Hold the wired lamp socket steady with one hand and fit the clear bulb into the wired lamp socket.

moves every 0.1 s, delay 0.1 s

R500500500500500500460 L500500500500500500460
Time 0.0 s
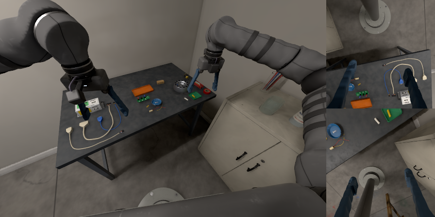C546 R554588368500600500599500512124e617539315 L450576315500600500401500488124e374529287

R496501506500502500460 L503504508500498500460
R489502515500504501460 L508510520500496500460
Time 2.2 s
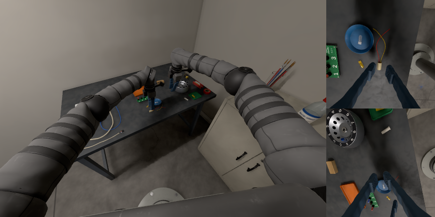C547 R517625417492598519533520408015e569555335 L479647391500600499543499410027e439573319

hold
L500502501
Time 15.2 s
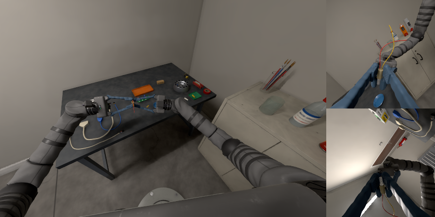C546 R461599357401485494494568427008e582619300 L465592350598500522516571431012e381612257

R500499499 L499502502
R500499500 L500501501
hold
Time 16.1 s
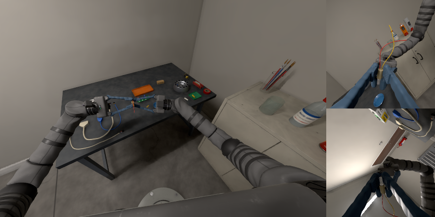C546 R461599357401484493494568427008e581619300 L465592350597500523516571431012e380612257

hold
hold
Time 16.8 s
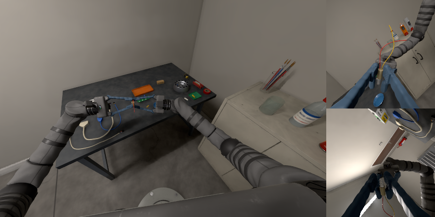C547 R458602360401484493494568427017e577621302 L463594352597500523516571431012e378614259

hold
hold
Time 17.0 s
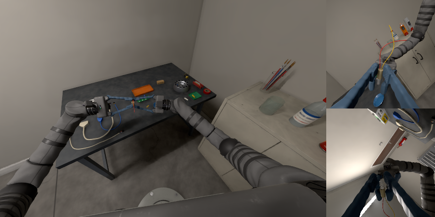C546 R460601358401484493494568427017e579619300 L465592350597500523516571431012e380612257

R500500501
R500501501500500500483
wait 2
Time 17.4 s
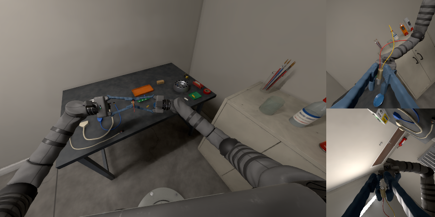C546 R460601359401484493494568427017e579619300 L465592350597500523516571431012e380612257

hold
hold
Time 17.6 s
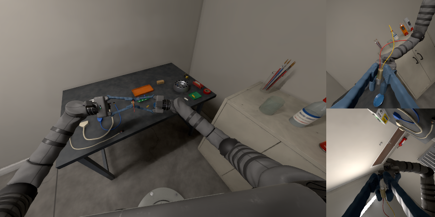C546 R460601359401484493494568427007e579619300 L465592350597500523516571431012e380612257

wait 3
R501497497
R502494495 L499501501
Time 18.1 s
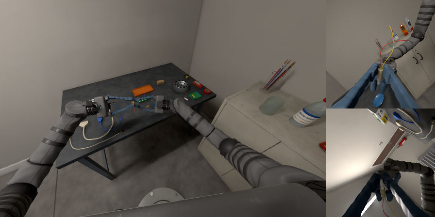C546 R460601358401484493494568427007e579619300 L465592350597500523516571431012e380612257

R502493493 L499502502
R501493493 L498504504
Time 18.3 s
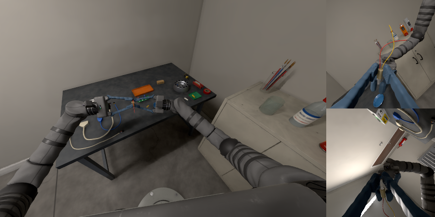C546 R461601358401485494494568426007e581619300 L466592350598500522516571431012e381612258

R500493493 L497506505
R500493494
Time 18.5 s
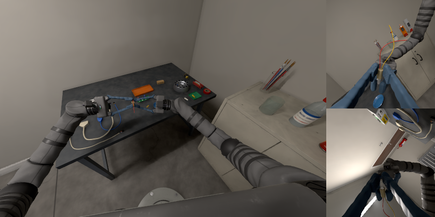C546 R461600357401485494494567426007e581619300 L466592350598500522516570431012e381612258

L498505505
hold
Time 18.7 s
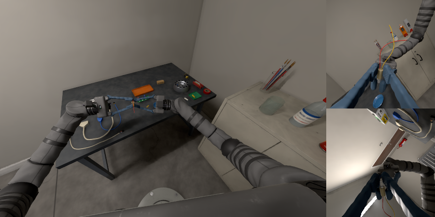C546 R461600357401485494494567426007e581619300 L466592350598499521516570431012e381612258

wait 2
R499497497 L498503503
R498499499 L498502502
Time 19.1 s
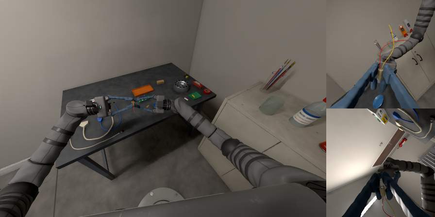C546 R461600357401485494494567426007e581619300 L466592350598499521516570431012e381612258

R498499500 L498501501
hold
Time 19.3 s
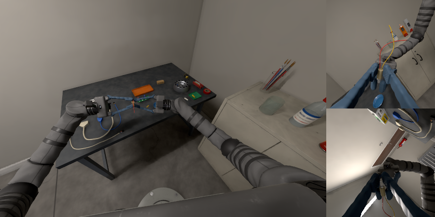C547 R459602359401485494494568427007e578621301 L464594352598500522516570431012e378614259

hold
hold
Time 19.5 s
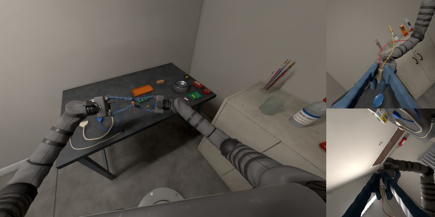C546 R460600357401484493494568427007e580619300 L465592350597500522516571431012e380612257

R500499499500500500510
hold
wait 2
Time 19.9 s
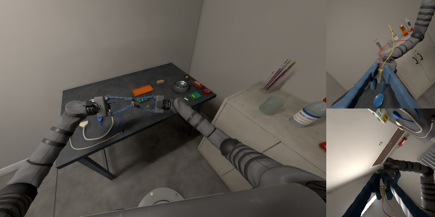C546 R460600357401484493494568427011e580619300 L465592350597500523516571431012e380612257

hold
hold
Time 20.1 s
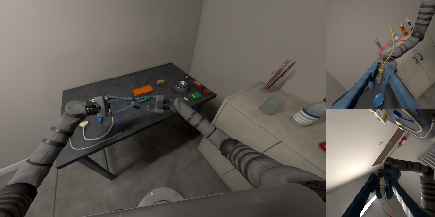C546 R460600357401484493494568427017e580619300 L465592350597500523516571431012e380612257

hold
R500499499
R500498499
hold
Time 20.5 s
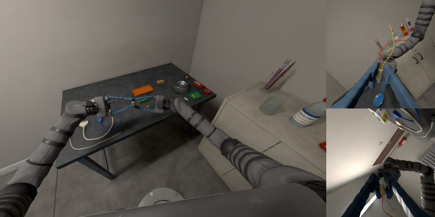C546 R460600357401484493494568427017e581619300 L465592350597500523516571431012e380612257

R500499499
hold
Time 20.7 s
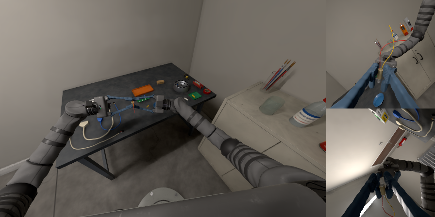C546 R460599357401484493494568427017e581619300 L465592350597500523516571431012e380612257

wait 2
R501500500
R502501500500500500483
hold
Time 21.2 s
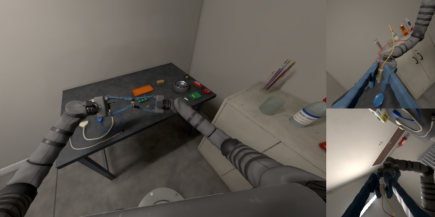C546 R460599357401484493494568427017e581619300 L465592350597500523516571431012e380612257

hold
hold
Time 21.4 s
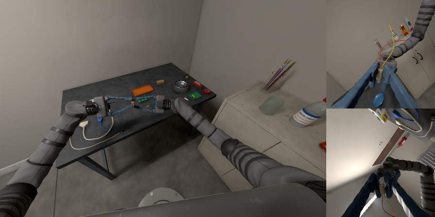C546 R461599357401484493494568427017e581619300 L465592350597500523516571431012e380612257

hold
hold
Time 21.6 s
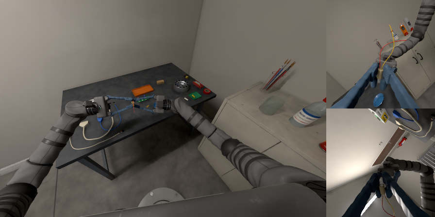C546 R461599357401484493494568427008e581619300 L465592350597500523516571431012e380612257

hold
hold
R500500501 L500499500
L500499499
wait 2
R500501501500500500522 L500499499
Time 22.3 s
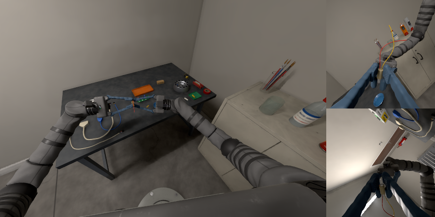C546 R461599357401484493494568427008e581619300 L465592350597500523516571431012e380612257

hold
hold
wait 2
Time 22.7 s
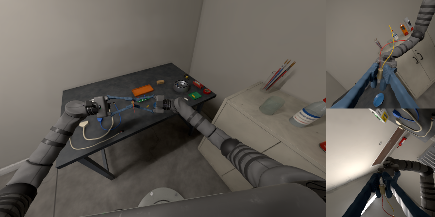C546 R461600357401484493494568427018e581619300 L465592350597500523516571431012e380612257

hold
R502500500
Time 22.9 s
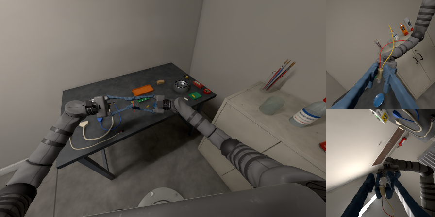C547 R459601359401484493494568427031e579620301 L463593352597500523516571431012e378614259

R510502502500500498500
R522504504500500495500 L502501501499500501500
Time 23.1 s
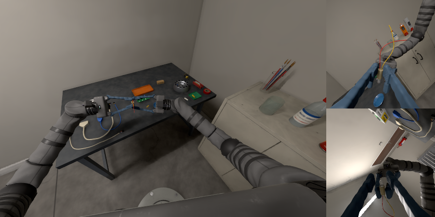C546 R461600357401484493494568427031e581619300 L465592350597500523516571431012e380612257

R536505506501500489500 L508507510497498504500
R547504506501500484500 L516515521493495509500
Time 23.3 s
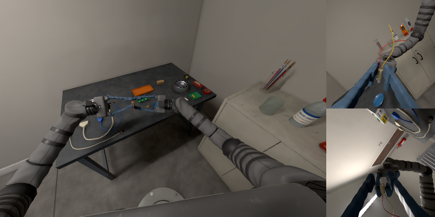C546 R465600358401488493496568427031e587616300 L466592350597501523516570431012e380612258

R555500505502500481500 L523525532487491517500
R558498503502500481500 L527533538481487523500
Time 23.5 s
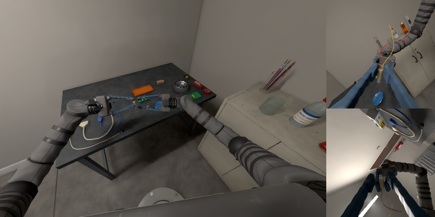C546 R473601359400497494503569427031e596611302 L469595354597507525514568428012e381610262

R557495502501500484500e553458502 L525536538478484528500
R552494501501499487500 L521536535476482530500
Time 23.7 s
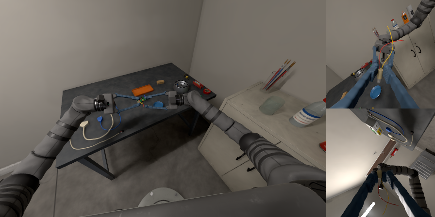C546 R483601359401508494510569428031e606604302 L474601361593523530510561421012e380605269

R543494501500499491500 L517536531476481532500e509460554
R532494500500499494500 L514536528475481532500
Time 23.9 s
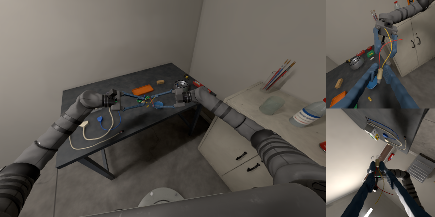C546 R492600359401515494515568428031e612598301 L477607366584543533508551414012e381598278

R519497500 L511536525475481532500
R509498500 L508536522475481533500
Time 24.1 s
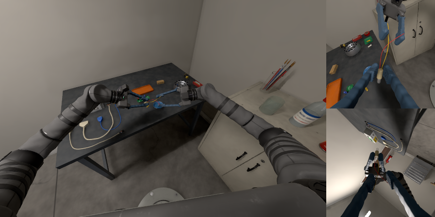C546 R497599359402519493518567428030e615596301 L480613371571562534509540409012e385592288

L506536519475482533500
L505538516475482533500
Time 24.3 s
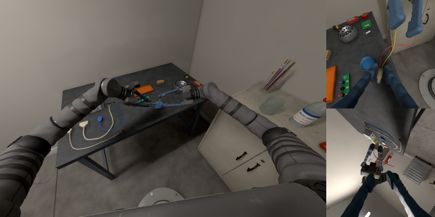C546 R498598359402519493518567428031e615596301 L482620374555578530512528405012e392585298

L503541514476482533500
L502544511477482532500
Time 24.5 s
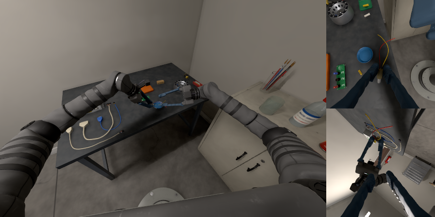C546 R498598359402519493518567428031e615596301 L483626377536591522518516403012e403578307

L500548509480485528500
L499550506483488523500
